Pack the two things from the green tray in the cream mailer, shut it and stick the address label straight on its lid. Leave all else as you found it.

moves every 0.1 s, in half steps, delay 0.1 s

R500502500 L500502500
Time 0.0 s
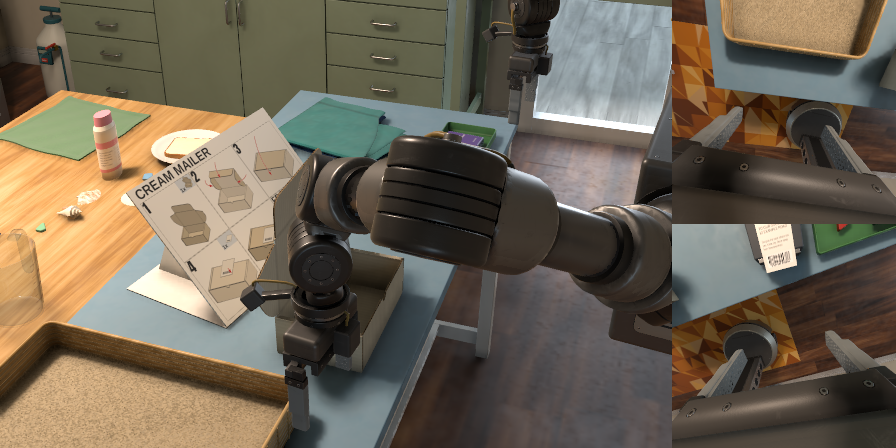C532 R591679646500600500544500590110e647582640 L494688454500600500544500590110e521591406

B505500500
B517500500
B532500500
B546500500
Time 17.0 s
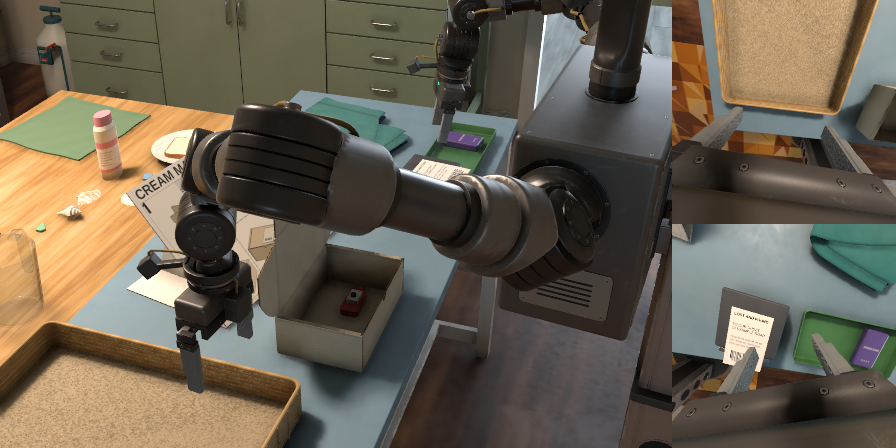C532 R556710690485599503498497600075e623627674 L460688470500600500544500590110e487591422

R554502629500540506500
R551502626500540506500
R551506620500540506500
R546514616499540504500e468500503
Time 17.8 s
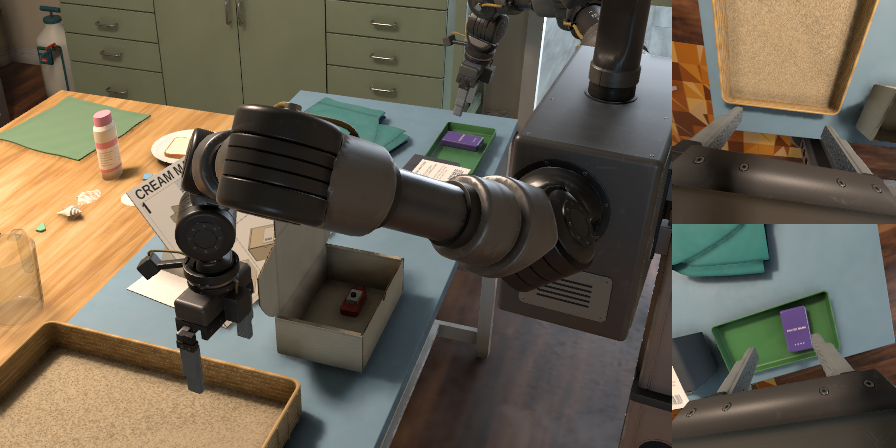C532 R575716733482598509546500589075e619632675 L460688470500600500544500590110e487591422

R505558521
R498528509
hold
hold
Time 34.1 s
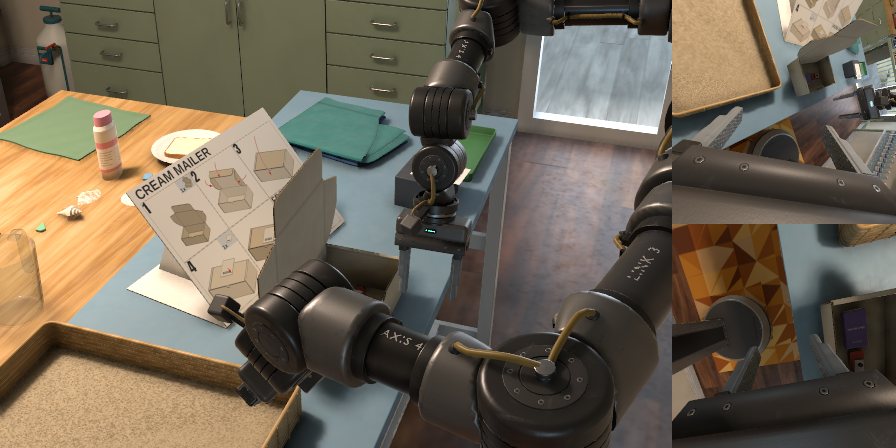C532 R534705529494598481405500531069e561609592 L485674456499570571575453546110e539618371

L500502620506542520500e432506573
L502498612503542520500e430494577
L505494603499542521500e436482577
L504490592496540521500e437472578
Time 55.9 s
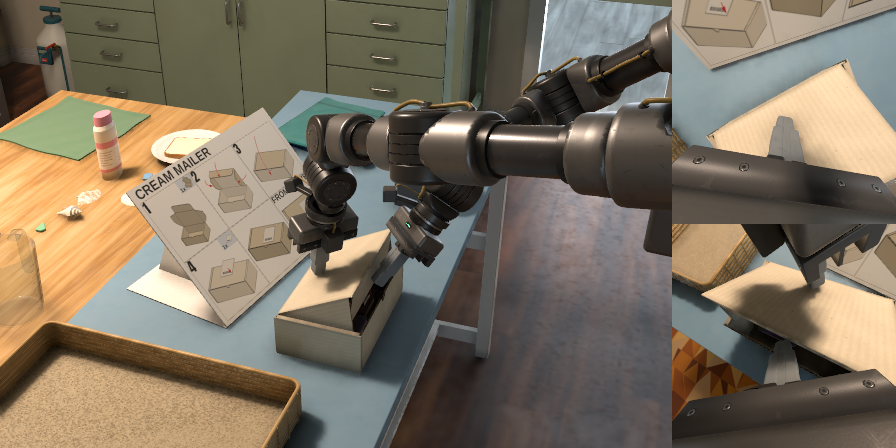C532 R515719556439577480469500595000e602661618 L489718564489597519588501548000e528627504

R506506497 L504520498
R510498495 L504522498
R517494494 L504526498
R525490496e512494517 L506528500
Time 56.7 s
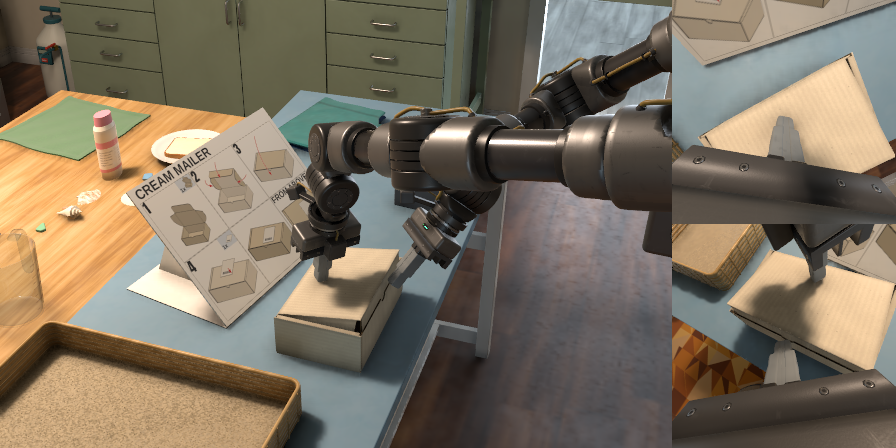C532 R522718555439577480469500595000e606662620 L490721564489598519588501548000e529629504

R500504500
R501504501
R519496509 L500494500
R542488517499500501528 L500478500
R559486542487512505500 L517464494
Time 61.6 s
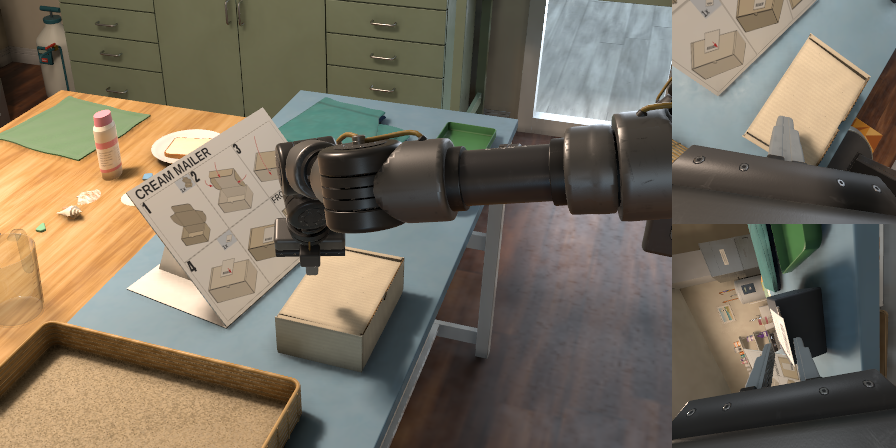C532 R566723663413526542523597488028e672664631 L487707550500590543600500501000e507621467

hold
hold
R501502501500500500472
hold
hold
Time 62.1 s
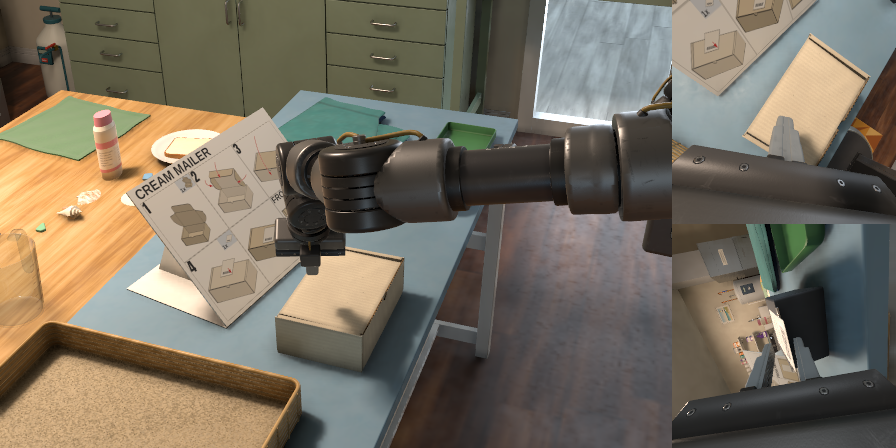C532 R564723664413526542523596488028e671665631 L488707550500590543600500501000e507621467

hold
hold
hold
R500504500
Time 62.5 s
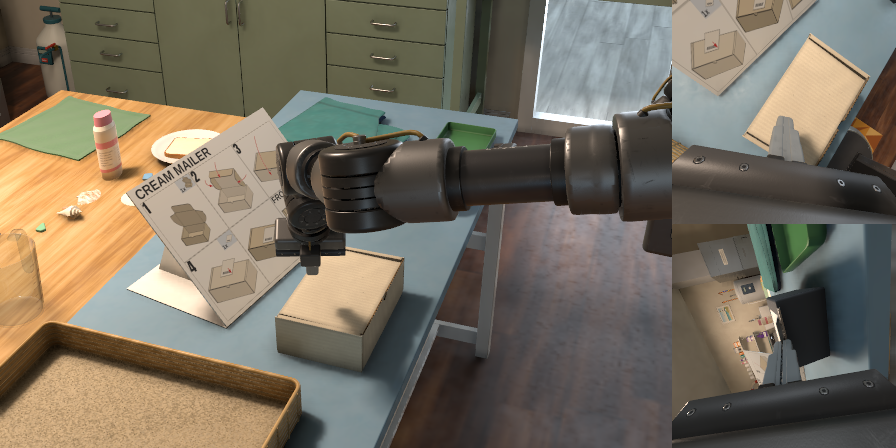C532 R564723664413526542523597488000e671665631 L488707550500590543600500501000e507621467

R501488499
R503470497e513468524
R506450497
R507440496
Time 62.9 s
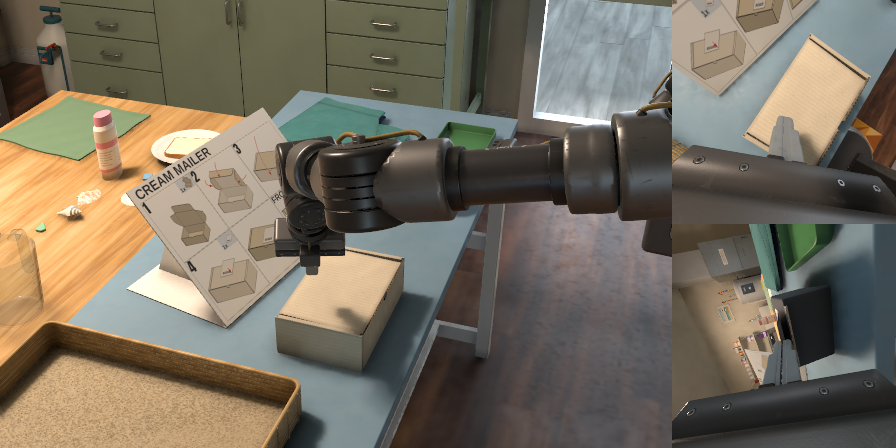C532 R564719664413526542524596488000e672663632 L487707550500590543600500501000e507621467

R504434490
R499436480
R483452457500498500500
R467472436
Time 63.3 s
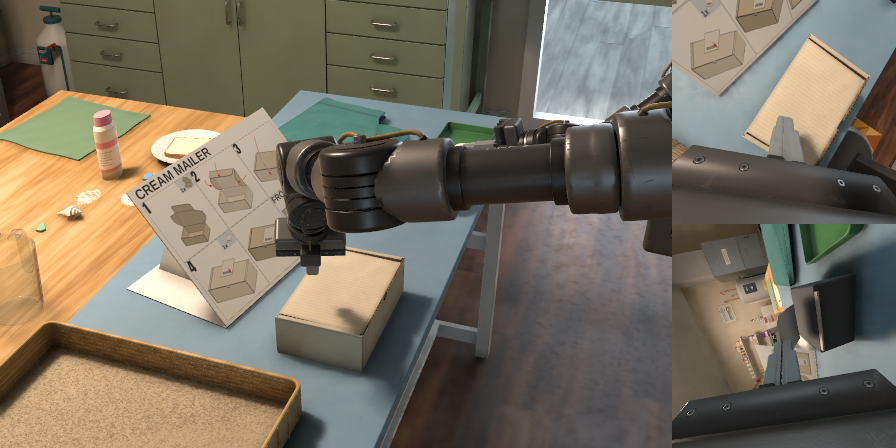C532 R565707661413527542524596488000e676655637 L488707550500590543600500501000e507621467

R449488414501496501500e475532485
R443498403e464548474
R440504397500496500500
R441506396
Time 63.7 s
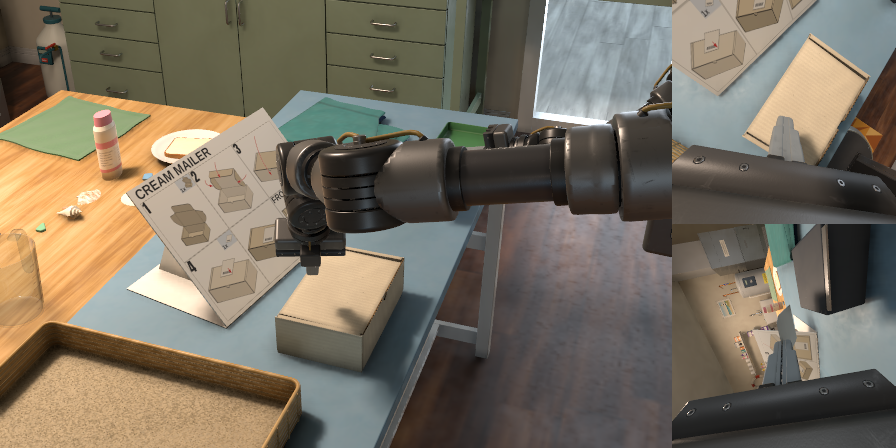C532 R556704645412526541524597489000e672660634 L488707550500590543600500501000e507621467

R441506396500496500500
R441506396
R440504397500496500500e443556444
R442506399500496500500e440552441
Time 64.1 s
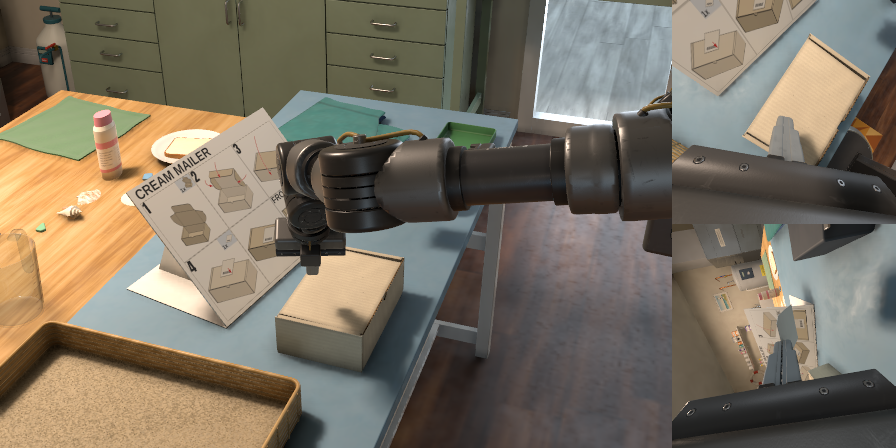C532 R544705624412526539524596489000e663673624 L488707550500590543600500501000e507621467

R440504397e437550436
R442506399500496500500e438548428
R443504400e437542424
R443506397e437536421
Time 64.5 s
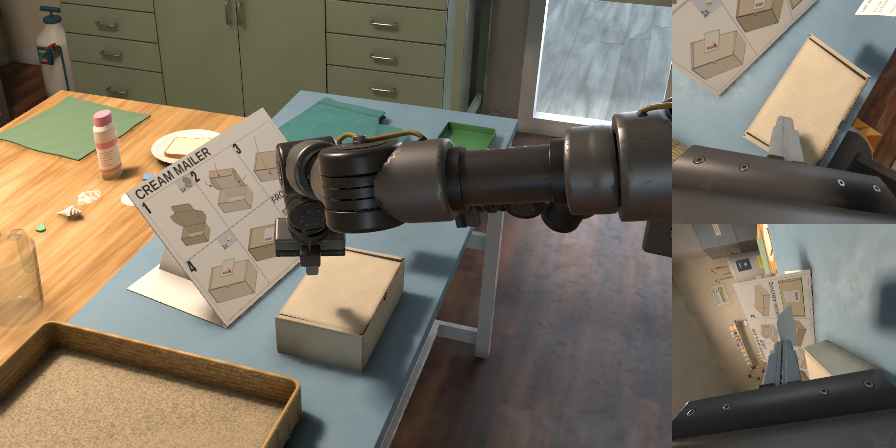C532 R532705604411526537524596490000e651684610 L488707550500590543600500501000e507621467

R441506396500496500500
R440506397
R442506399500496500500
R441506396e434514416
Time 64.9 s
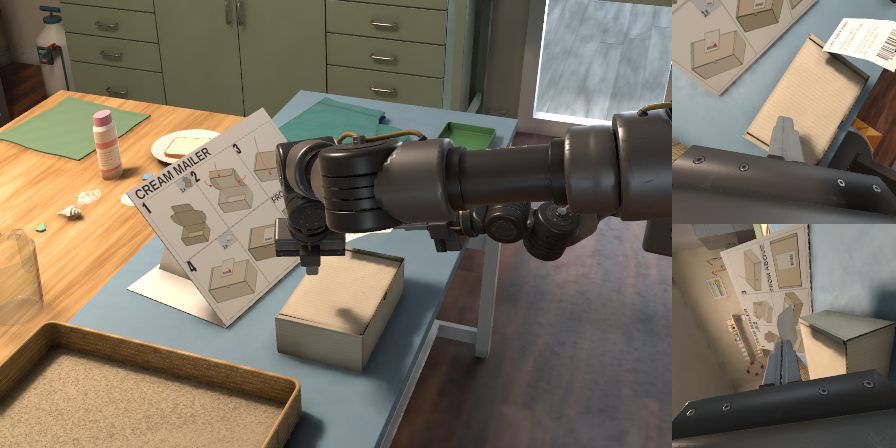C532 R521706584410526535524597491000e639690594 L488707550500590543600500501000e507621467

R443504400500498500500e434506422
R446504403500498500500e437500421
R465504437
R485502472500498500500
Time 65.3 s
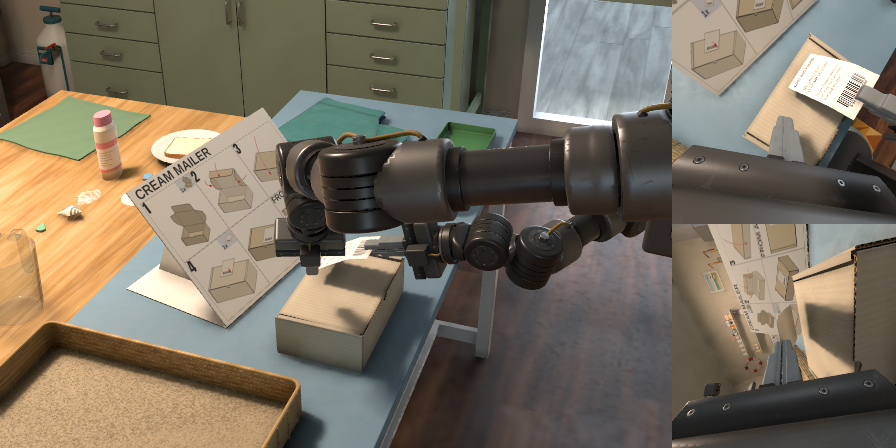C532 R510707565409526533525597491000e626692577 L487707550500590543600500501000e507621467

hold
hold
hold
hold
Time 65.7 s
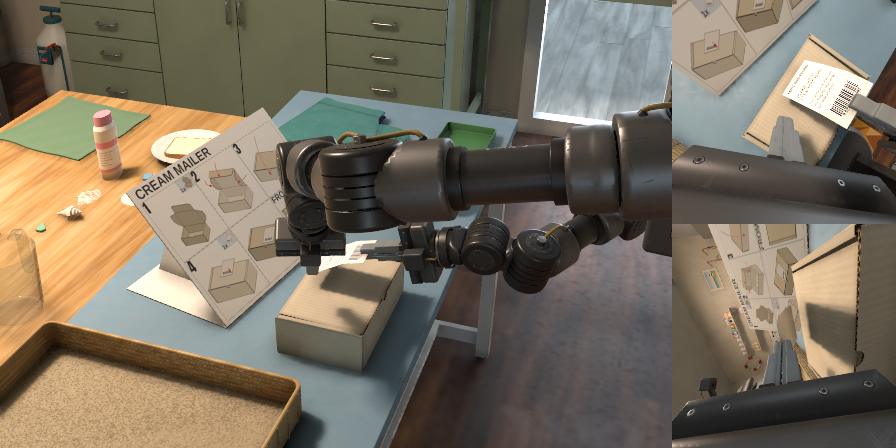C532 R509707563409526533524597491000e624692574 L488707550500590543600500501000e507621467

R499512499 L499502499
R499520501
R499526501
R500526500
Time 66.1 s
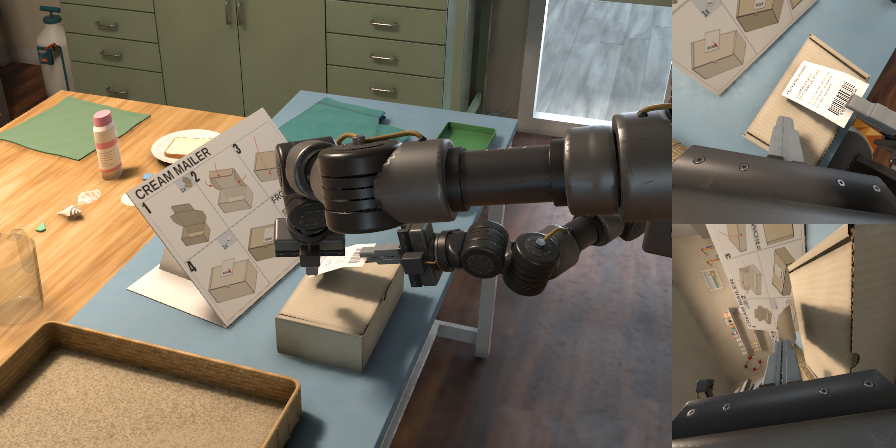C532 R509709563409526533525597491000e624692574 L487707550500590543600500501000e507621467

R501526499
R504526498 L502504504
R506526497 L509512528
R508528497 L517522555
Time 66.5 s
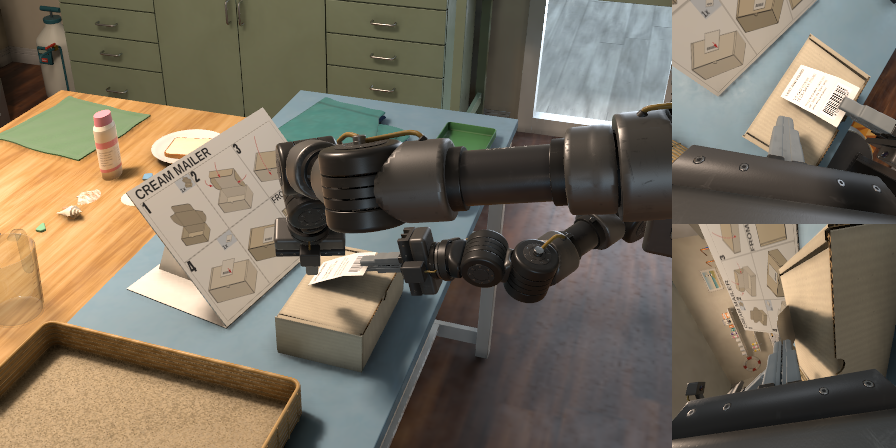C532 R509713563409526533524597491000e625692573 L488708551500590543600500501000e507621467

R510528498 L522528573
R508526500 L524530574501502501500
R507522498 L522534567
R503518497 L517536555
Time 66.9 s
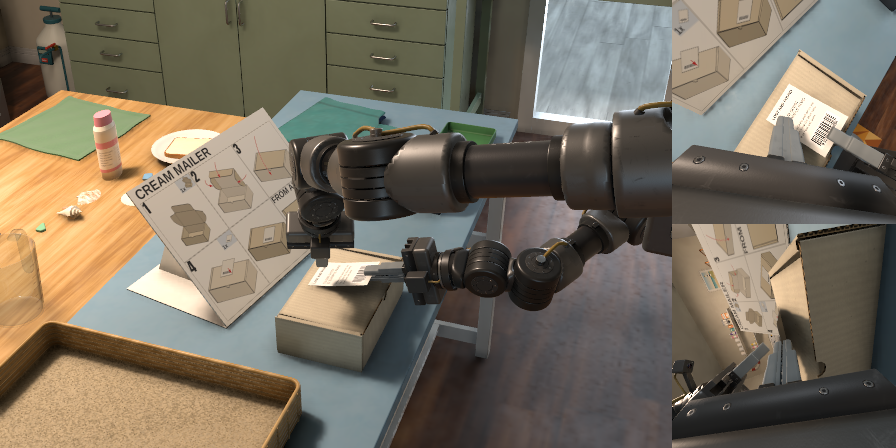C532 R511718563409526533524597491000e626693572 L492713564500590544600500500000e513625480

R503512497 L511540538
L506542522
L503540511
L502530504
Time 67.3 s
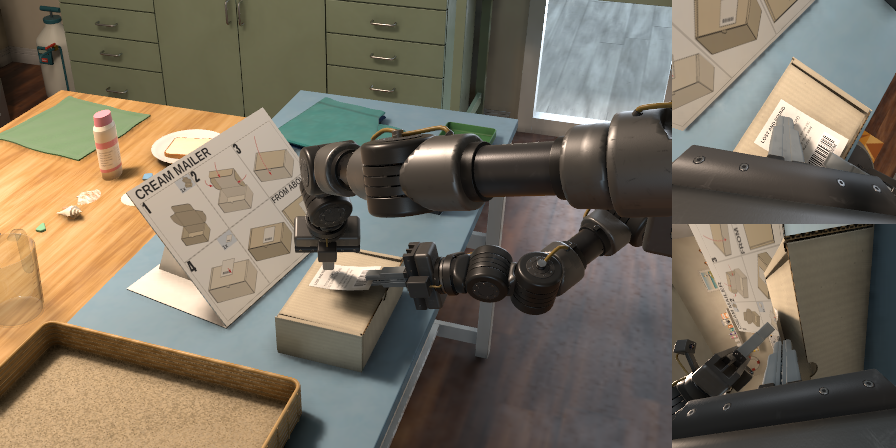C532 R511720562409526533524597491000e627693571 L494720571500590544600500500000e520631491

L500520500
R499502499500500500512 L499514499
L500514500
hold
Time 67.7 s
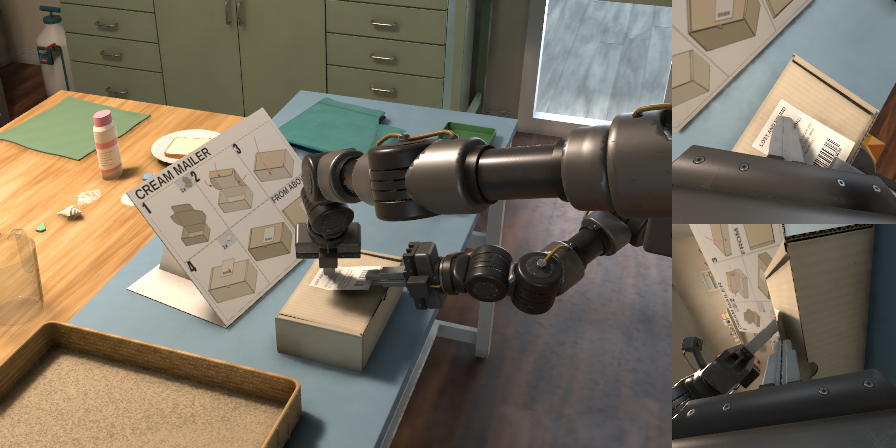C532 R511720562409526533524597491002e627693571 L494723571500590544600500500000e522633493

R500504500
hold
R504504498
R511504497e506502508
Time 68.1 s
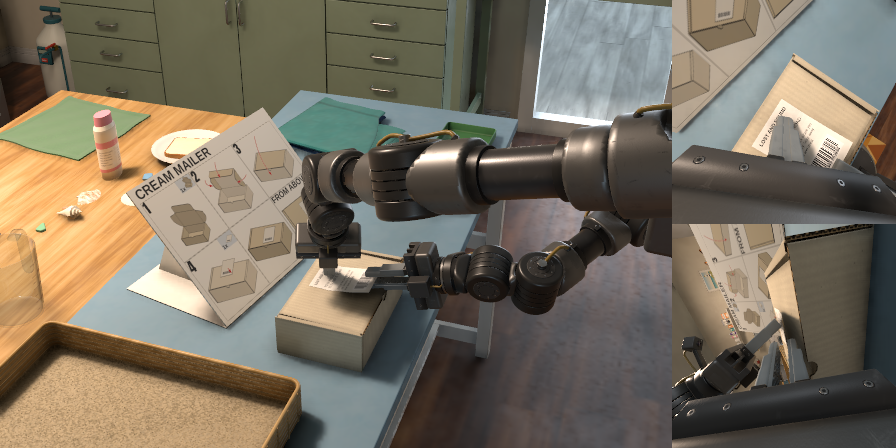C532 R512720562409526533524597491012e627693571 L494723571499590544600501500000e522633493

R521504492
R528504491
R536500488
R543496489 L500512500
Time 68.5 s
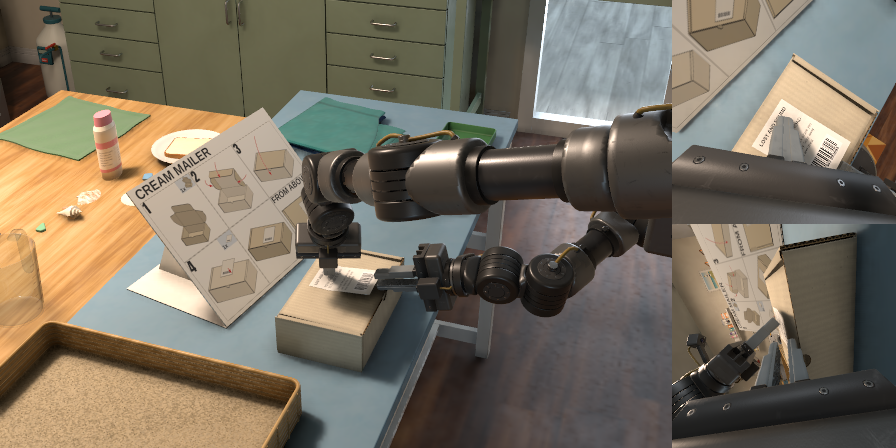C532 R517720560409526533525597491012e629694572 L494723571499590544600501500000e522633492

R550482503 L503500500
R553468522500500500538 L507490498
R554458539e547498552 L520486494e474476473
R551456548e543494557 L531488488
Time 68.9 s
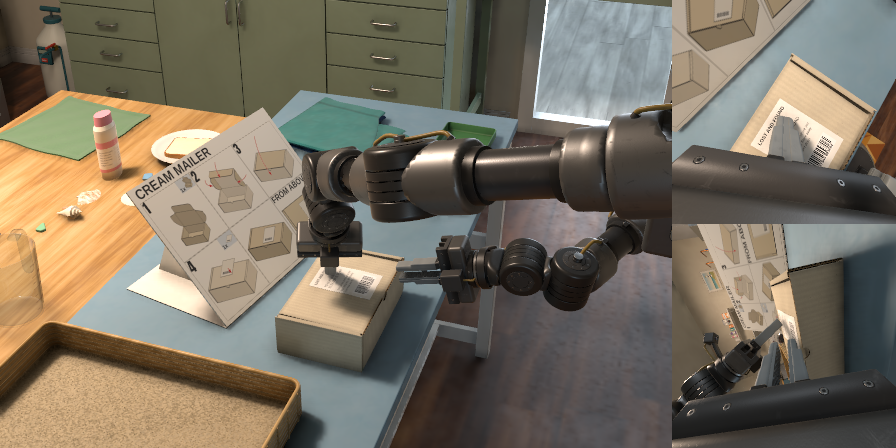C532 R526715562409527532525596491017e638695574 L495721571500590544600500500000e521633491

R547458552e542490558 L536502485
R543460554e540490557 L529514489
R540460560e537486560 L518522495
R536464558e534486557 L507522498
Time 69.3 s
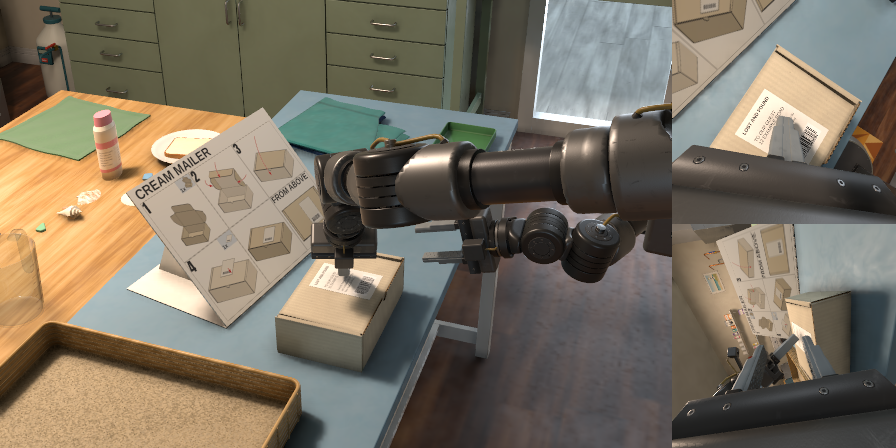C532 R536706572409526532525596491050e647694586 L501722569499590544600501500000e518632486

R524476542 L500518500
L500514500
hold
L503512500500500497500
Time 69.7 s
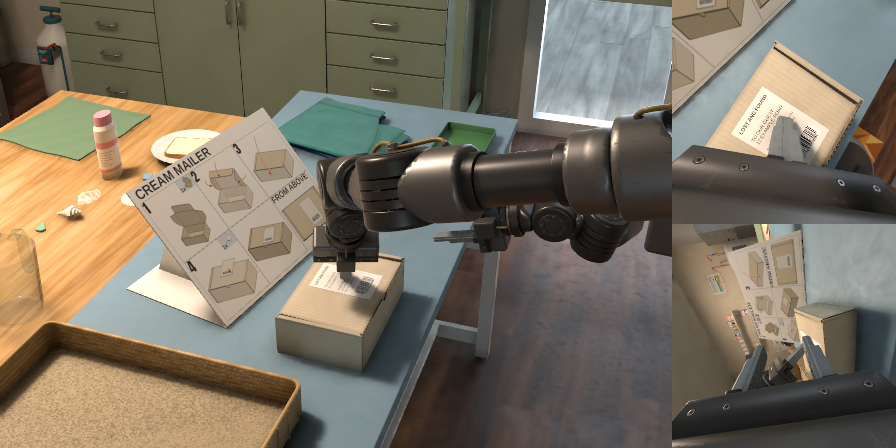C532 R540701579409526532525597491050e652691594 L502723569499590544600501500000e518633486

L511502497
L521490492
L532486489
L536486485
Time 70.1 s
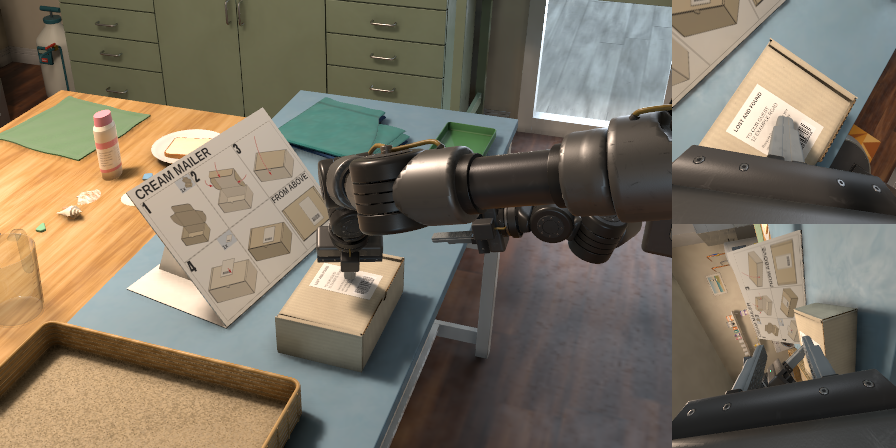C532 R540702579409526533525597491050e651692593 L504722568500590544600500500000e517633484

L538504486
L529516489
L518524495
L507522498
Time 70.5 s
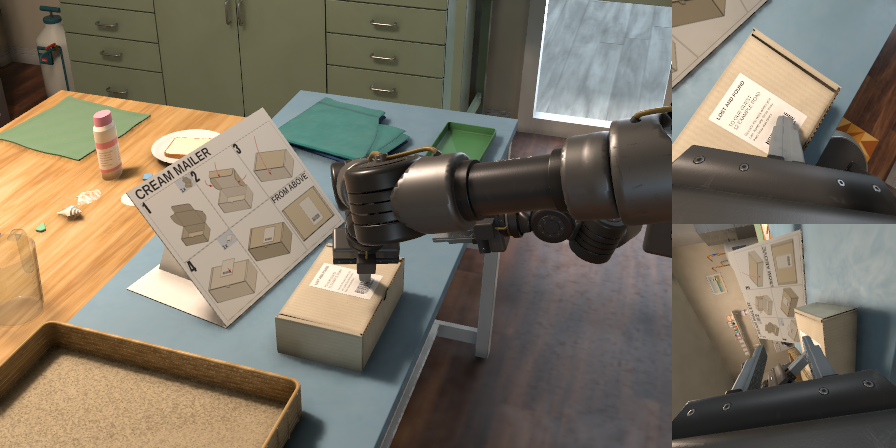C532 R540702579409526533525597491050e652692593 L511722565500590544600500500000e515633480

L501516501
L501516501
hold
L501510499
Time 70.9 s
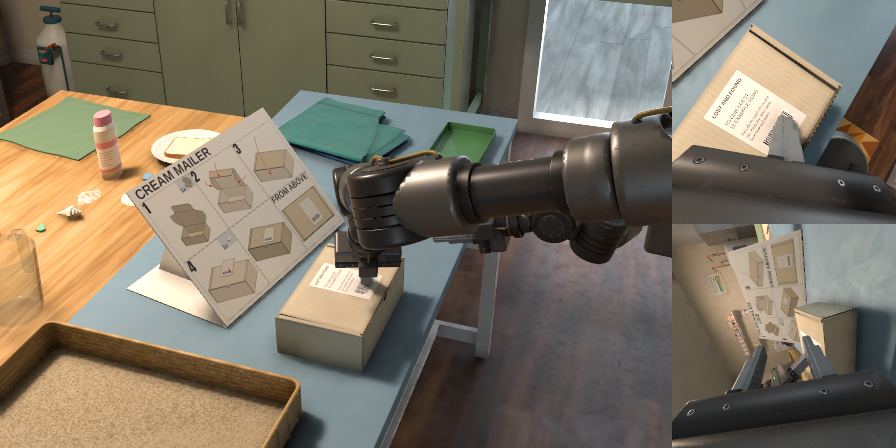C532 R540702578409526533524597491050e651691593 L511723565500589545600500500000e516635479

L501486499
L500460494499500499540e481460491
L492440482500500500540
L486440459500500500540
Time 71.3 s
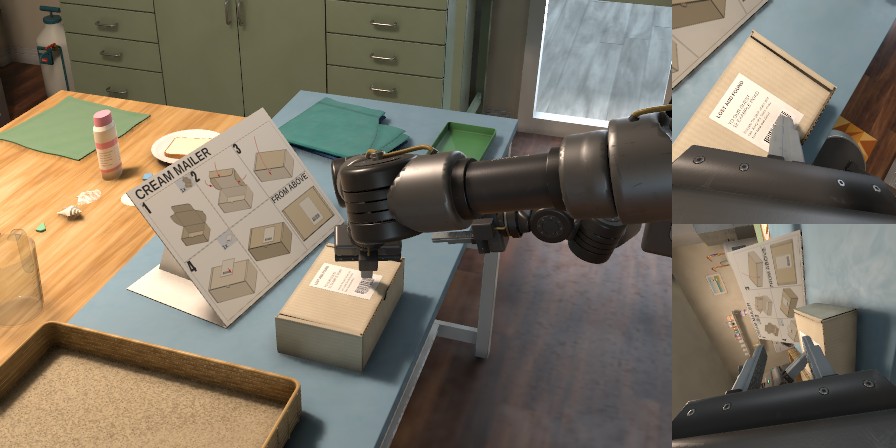C532 R540702579409526533525597491050e651692593 L511718565500590544600500500000e514632478

L477446437500500500540
L471450423500500500539
L467454415
L468452415e473452412
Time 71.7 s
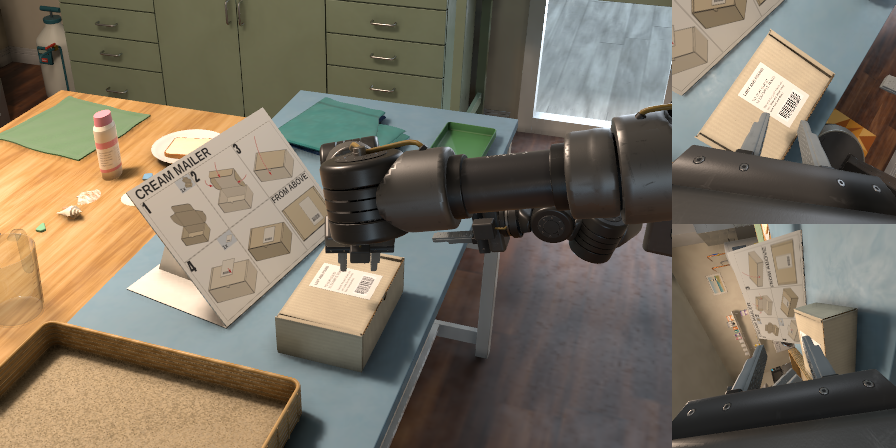C532 R540702579409526533525597491050e652691593 L506707552499590544600500501047e508624466

L469454413e479450412
L472456419
L481474447
L491490478
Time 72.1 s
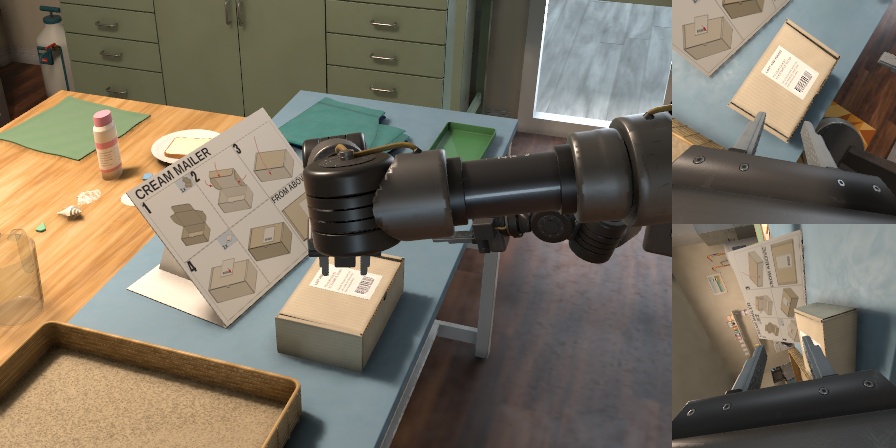C532 R540702579409526533525597491050e652691593 L501698536499590544600500501050e504616449

hold
hold
hold
hold
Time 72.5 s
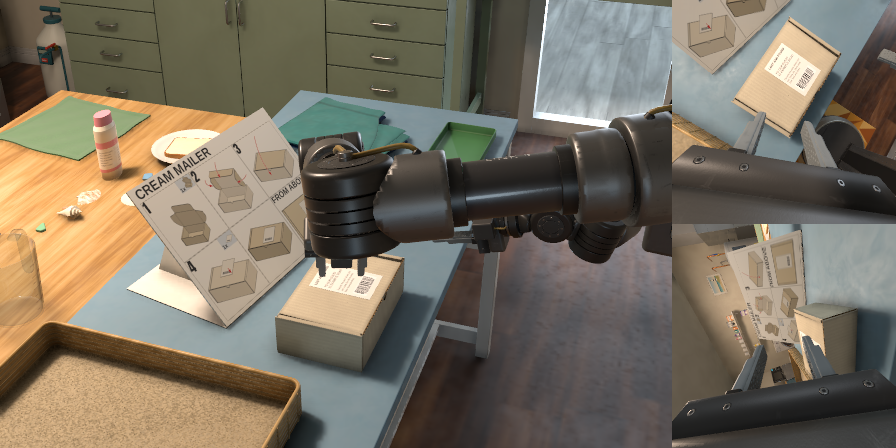C532 R540702579409526533525597491050e652691593 L500697535500590544600500500050e504615446

R501502499
hold
R501504501 L501502501
hold
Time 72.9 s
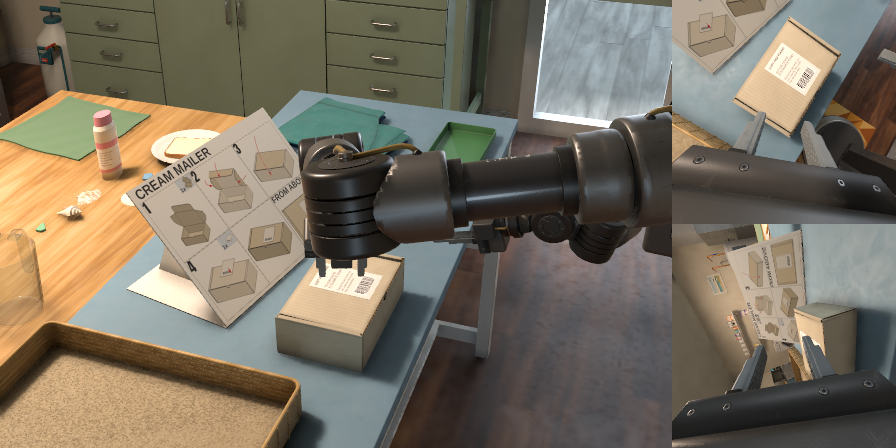C532 R540702579409526533525597491050e652691593 L500697535500590544600500501050e504615446

L501502501
hold
hold
hold
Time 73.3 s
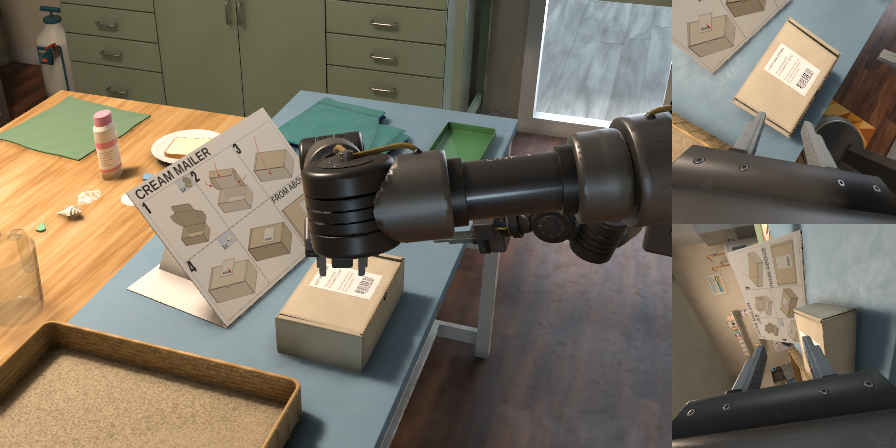C532 R540702579409526533525597491050e652691593 L500697535500590544600500501050e504615446

hold
hold
hold
hold
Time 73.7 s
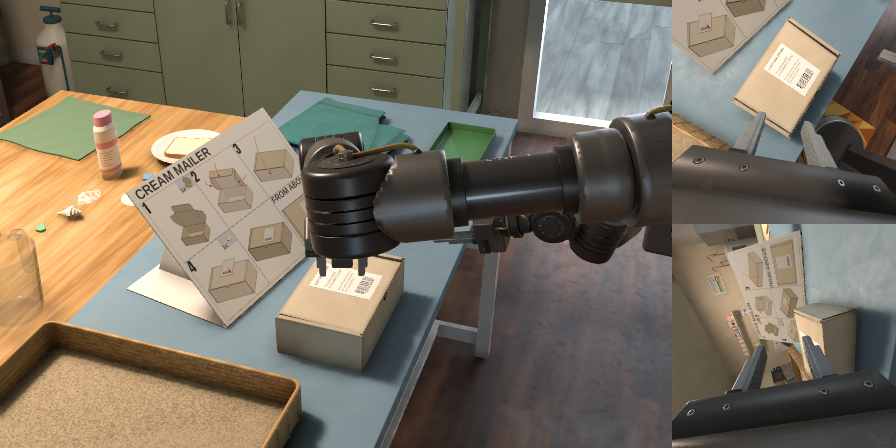C532 R540702579409526533525597491050e652691593 L500697535500590544600500500050e504615446

done
